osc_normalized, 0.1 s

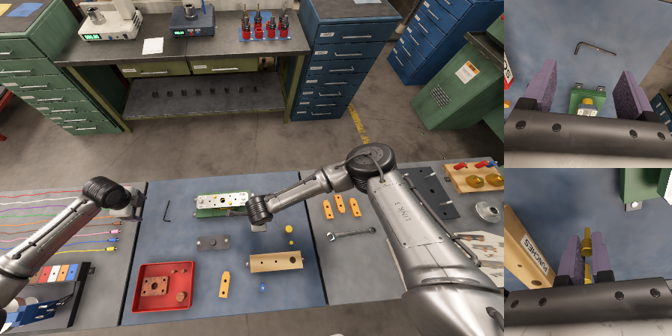R 364 -61 947, 0 0 -100, 99 -11 0, 13. L 481 365 1020, 0 0 -100, 99 -11 0, 70. Base. Camera 223 -12 1690, 45 -9 -89, -19 -98 0

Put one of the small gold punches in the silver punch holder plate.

[0.051, 0.033, 0.077, 0.000, 0.000, 0.000, 1.00, 0.000, 0.000, 0.000, 0.000, 0.000, 0.000, -0.49, 0.000, 0.000, 0.000]
